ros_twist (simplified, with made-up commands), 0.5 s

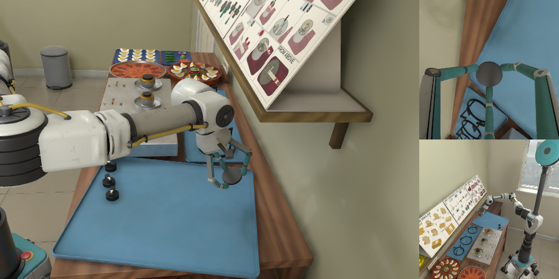R 315 -725 97, 42 -23 -88, -34 86 -39, 49, tips 0 -31 199, 27 16 199, -26 16 199. Base. Camera -392 -966 665, 78 35 -53, 45 -89 8

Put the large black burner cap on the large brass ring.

twist: {linear: {x: 0.085, y: 0.204, z: 0.065}, angular: {x: 0.09, y: 0.19, z: -0.01}}
gripper: {position: 0.035}
thumb: {thumb_x: 0.000, thumb_y: 0.000, thumb_z: 0.000}
index: {index_x: 0.000, index_y: 0.000, index_z: 0.000}
middle: {middle_x: -0.002, middle_y: -0.003, middle_z: -0.001}
cmd_vel: {linear: {x: 0.000, y: 0.000}, angular: {z: 0.000}}
